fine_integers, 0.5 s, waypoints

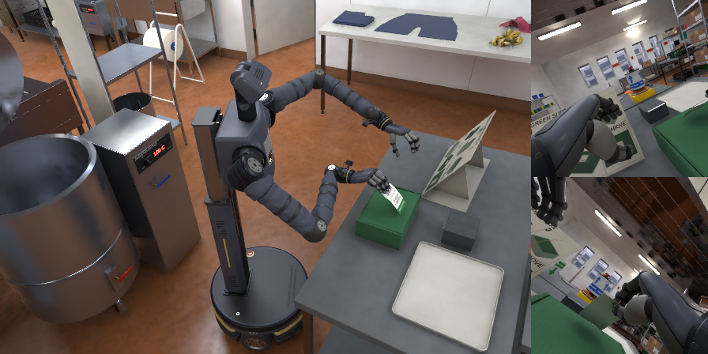R 582 -42 993, 77 -39 -50, 48 -15 86, 0, tips 15 42 123, 21 53 125, 4 53 125, -12 49 121, -27 51 109. L 677 157 1026, 32 -53 -79, -73 39 -56, 59, tips 15 -10 124, 21 -83 125, 4 -84 125, -12 -84 122, -27 -86 109. Base. Camera 356 -1320 2104, -15 76 -63, 99 13 -8
58162,-4203,99322,17823,12108,6057,0,1535,4163,12338,2090,5318,12475,436,5271,12505,-1236,4939,12094,-2723,5113,10880,67656,15678,102594,-13776,25905,-10146,5881,1522,-973,12439,2070,-8341,12524,449,-8369,12488,-1225,-8448,12165,-2728,-8624,10925,0,0,0

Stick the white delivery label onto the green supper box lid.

57778,-4242,96422,17867,12026,6005,0,1608,5026,12040,2061,4761,12189,373,5040,12370,-1201,4885,12109,-2729,5107,10880,67566,14398,102239,-13422,26144,-10024,4490,1529,-2116,12445,2069,-7560,12526,398,-7804,12524,-1227,-8000,12164,-2737,-8214,10917,3,0,-1
